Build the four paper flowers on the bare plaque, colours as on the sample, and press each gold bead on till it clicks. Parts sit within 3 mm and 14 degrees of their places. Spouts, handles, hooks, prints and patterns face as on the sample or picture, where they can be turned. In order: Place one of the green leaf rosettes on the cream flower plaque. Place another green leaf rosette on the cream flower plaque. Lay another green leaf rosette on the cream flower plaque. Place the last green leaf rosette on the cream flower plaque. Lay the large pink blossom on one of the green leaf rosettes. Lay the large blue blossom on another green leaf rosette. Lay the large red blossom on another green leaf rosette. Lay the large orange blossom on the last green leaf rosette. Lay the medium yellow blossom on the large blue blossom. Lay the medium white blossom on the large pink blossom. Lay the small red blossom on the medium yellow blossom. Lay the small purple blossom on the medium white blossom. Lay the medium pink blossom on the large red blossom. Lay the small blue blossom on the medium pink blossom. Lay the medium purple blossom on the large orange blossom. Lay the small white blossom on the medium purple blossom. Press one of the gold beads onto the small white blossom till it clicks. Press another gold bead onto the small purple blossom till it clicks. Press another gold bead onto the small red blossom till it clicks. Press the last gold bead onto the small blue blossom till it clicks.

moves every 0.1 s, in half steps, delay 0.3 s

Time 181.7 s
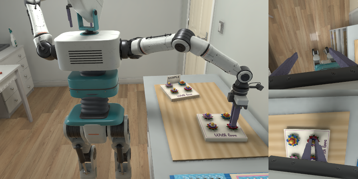C528 R617666465500600500483500401013e553564484 L409573630500600500600500496128e356525580

hold
R500500500
hold
hold
R500502500
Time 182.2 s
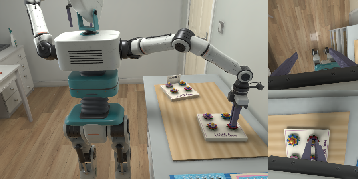C528 R617666465500600500483500401013e553564484 L408573630500600500600500496128e356525580

R500504500500500500510
R500502500500500500508
hold
hold
hold
hold
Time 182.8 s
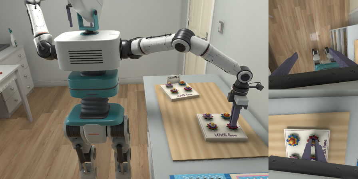C528 R617666465500600500483500401014e553564484 L408573630500600500600500496128e356525580

hold
R500486500
R500468500500500500539
R500448500
R500430500
R500418500e482462503
